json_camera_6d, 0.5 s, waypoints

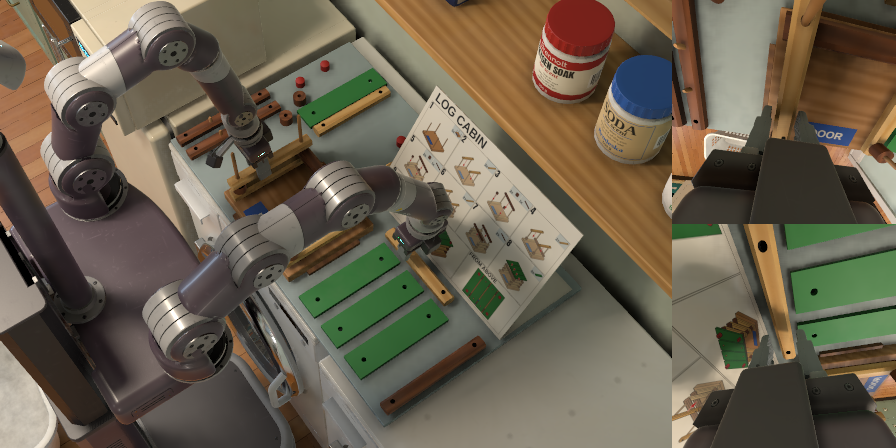R 156 48 1855, -7 38 92, -82 50 -27, 35. L -163 -123 1929, 11 45 88, 57 70 -43, 35. Base. Camera 1694, -3 -51 -86
{"right": {"position": [0.156, 0.048, 1.855], "rotation": [0.564, 0.779, -0.273, -0.822, 0.501, -0.270], "gripper": 0.035}, "left": {"position": [-0.163, -0.123, 1.929], "rotation": [0.814, -0.552, 0.179, 0.569, 0.700, -0.431], "gripper": 0.035}, "base": [0.000, 0.000, 0.000]}

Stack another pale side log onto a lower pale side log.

{"right": {"position": [0.157, 0.063, 1.882], "rotation": [0.565, 0.779, -0.274, -0.822, 0.502, -0.268], "gripper": 0.035}, "left": {"position": [-0.163, -0.123, 1.929], "rotation": [0.814, -0.552, 0.179, 0.570, 0.700, -0.431], "gripper": 0.035}, "base": [0.000, 0.000, 0.000]}
